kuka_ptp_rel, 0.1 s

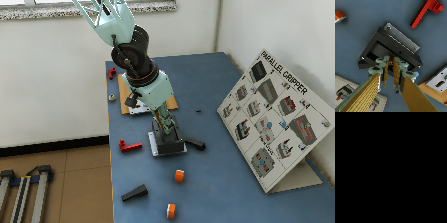R joints -14 35 118 33 9 133, 777 221 85, 30 17 -94, -49 87 0, 11. Torso joints 22. Camera 628 -513 710, 16 78 -60, 98 -20 1

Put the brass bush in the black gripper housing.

PTP_REL {A1 0.00, A2 -0.02, A3 0.14, A4 1.03, A5 -0.23, A6 -1.05}
GRIP(25.6)
